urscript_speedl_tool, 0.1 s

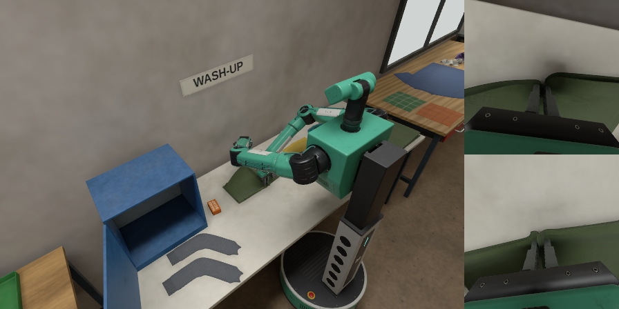R 116 1308 1207, 0 100 -1, -81 -1 -59, 11. L -8 1310 1396, 0 100 0, 81 0 58, 9. Base. Camera 1326, -5 65 75, 100 8 0

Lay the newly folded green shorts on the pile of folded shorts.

speedl(in_tool([0.005, -0.005, -0.006, 0.03, -0.01, 0.01]), a=5) # right
rq_move(242) # right
speedl(in_tool([0.000, 0.000, 0.000, 0.00, 0.00, 0.00]), a=5) # left
rq_move(237) # left
set_base([0.000, 0.000, 0.00])
